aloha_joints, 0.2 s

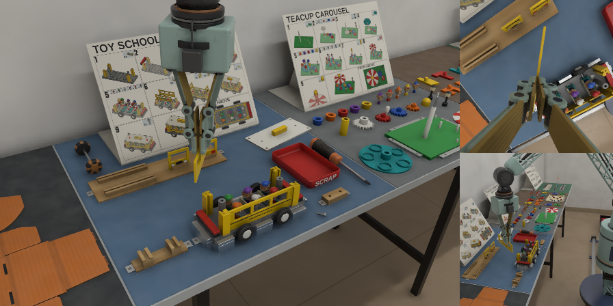R joints 52 37 90 0 52 77, 546 -653 156, 0 -1 -100, -79 61 -1, 3. Torso joints 22. Base. Camera 860 -19 579, -44 -72 -54, -86 51 2
[0.900, 0.644, 1.577, -0.007, 0.907, 1.338, 0.01, 0.022, 0.000, 0.000, 0.000]

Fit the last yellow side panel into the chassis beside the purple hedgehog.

[0.896, 0.609, 1.647, 0.001, 0.884, 1.692, 0.00, 0.022, 0.000, 0.000, 0.000]
